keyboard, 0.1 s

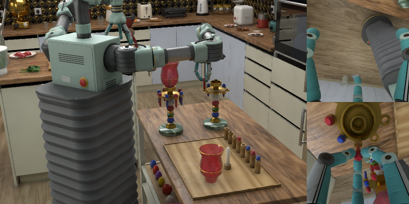R 241 618 2015, 0 100 0, -63 0 -78, 13, tips 0 -13 146, 13 7 147, -13 7 146. L -201 434 2174, 0 100 0, 83 0 -55, 142, tips 0 82 147, 71 -41 147, -71 -41 147. Base. Camera 883, -1 34 94, 100 4 0

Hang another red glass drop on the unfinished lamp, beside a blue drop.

R> f10 x13
